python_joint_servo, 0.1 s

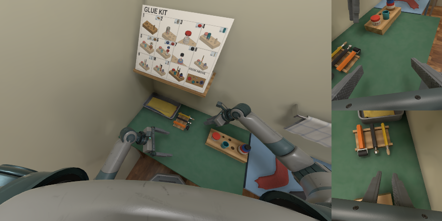R joints 22 46 -39 111 54 -71 -8, 553 -245 105, 27 33 -90, 76 -65 -2, 28. L joints -10 14 -17 128 50 -82 -49, 364 14 119, 15 -75 -65, -98 -20 0, 127. Torso joints 855. Base. Head 6 54. Camera 126 6 800, 58 6 -81, 10 -100 0
right.servo_j([0.391, 0.807, -0.673, 1.930, 0.944, -1.247, -0.138])
right.gripper.move(0.028)
left.servo_j([-0.176, 0.240, -0.298, 2.229, 0.870, -1.425, -0.862])
left.gripper.move(0.127)
torso.move(0.855)
base.move(0.000, 0.000, 0.000)
head.move(0.099, 0.947)

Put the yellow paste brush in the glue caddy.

right.servo_j([0.454, 0.713, -0.721, 1.788, 1.004, -1.172, -0.341])
left.servo_j([-0.176, 0.240, -0.298, 2.229, 0.871, -1.424, -0.862])
